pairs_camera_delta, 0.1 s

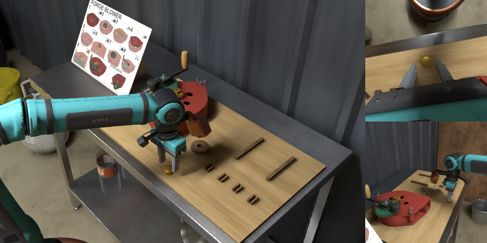R -44 132 1283, 1 78 63, -71 -44 55, 49. Base. Camera 959, 0 -78 -63

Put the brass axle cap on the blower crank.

position x=+0 y=+8 z=+7 | base forward=+0 left=+0 turn_left=+0.0
